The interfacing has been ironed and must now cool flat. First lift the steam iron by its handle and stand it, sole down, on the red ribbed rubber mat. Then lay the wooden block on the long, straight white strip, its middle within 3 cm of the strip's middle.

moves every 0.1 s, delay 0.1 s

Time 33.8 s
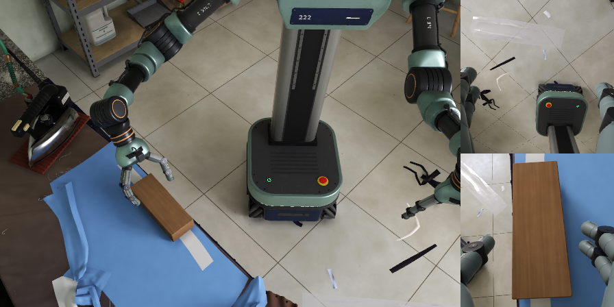C553 R449738403539581456425500434096t500443645i512556647m488556647e451698505 L632734376500600500400500502126t500575645i512426647m488426647e634697453

R493460511
R495469508
R498483504
R500494502
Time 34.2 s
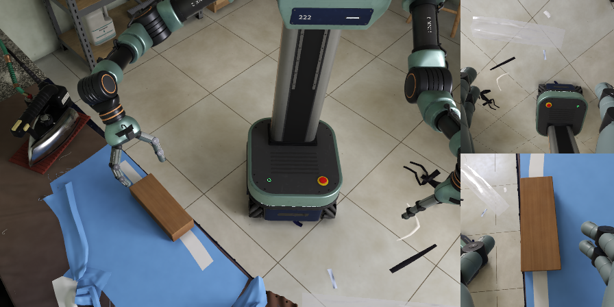C553 R446726406539581456425500434096t500443645i512556647m488556647e445690508 L632734376500600500400500502126t500575645i512426647m488426647e634697453

hold
hold
hold
hold
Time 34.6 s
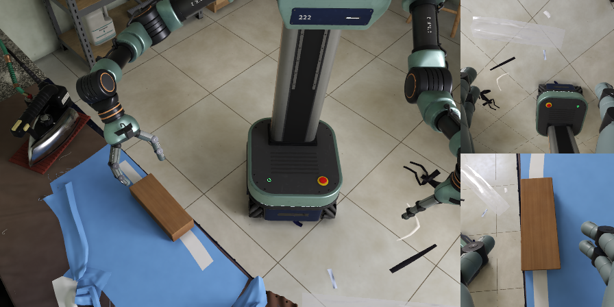C553 R446726406539581456425500434096t500443645i512556647m488556647e445690508 L632734376500600500400500502126t500575645i512426647m488426647e634697453

hold
hold
hold
hold
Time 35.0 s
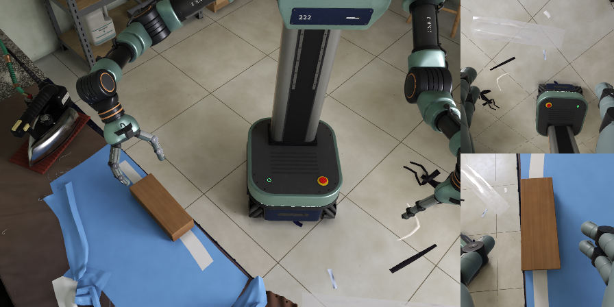C553 R446726406539581456425500434096t500443645i512556647m488556647e445690508 L632734376500600500400500502126t500575645i512426647m488426647e634697453

done
